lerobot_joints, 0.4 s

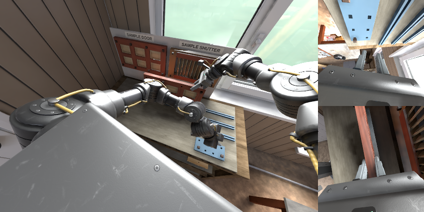R joints 98 -16 -134 42 -21 51 -100, 629 137 238, -11 49 -87, 97 23 0, 22. L joints 60 9 -89 105 -42 -47 68, 447 -128 129, 36 -59 -72, 93 19 30, 29. Torso joints 763. Base. Head 34 54. Camera 108 40 709, 48 33 -81, 56 -83 0
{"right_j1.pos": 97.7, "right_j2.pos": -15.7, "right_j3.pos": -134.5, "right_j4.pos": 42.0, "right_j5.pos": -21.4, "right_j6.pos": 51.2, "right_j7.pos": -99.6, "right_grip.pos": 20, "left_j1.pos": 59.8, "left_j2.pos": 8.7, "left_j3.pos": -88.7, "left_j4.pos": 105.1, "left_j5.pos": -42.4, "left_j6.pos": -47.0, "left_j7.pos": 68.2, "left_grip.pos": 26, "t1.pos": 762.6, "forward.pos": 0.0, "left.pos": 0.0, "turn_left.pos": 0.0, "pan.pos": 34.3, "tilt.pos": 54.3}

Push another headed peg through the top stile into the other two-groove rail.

{"right_j1.pos": 96.8, "right_j2.pos": -16.3, "right_j3.pos": -135.1, "right_j4.pos": 40.7, "right_j5.pos": -21.3, "right_j6.pos": 51.8, "right_j7.pos": -99.6, "right_grip.pos": 0, "left_j1.pos": 58.0, "left_j2.pos": -0.1, "left_j3.pos": -85.1, "left_j4.pos": 92.2, "left_j5.pos": -52.8, "left_j6.pos": -36.1, "left_j7.pos": 79.7, "left_grip.pos": 26, "t1.pos": 762.1, "forward.pos": 0.0, "left.pos": 0.0, "turn_left.pos": 0.0, "pan.pos": 34.3, "tilt.pos": 54.3}
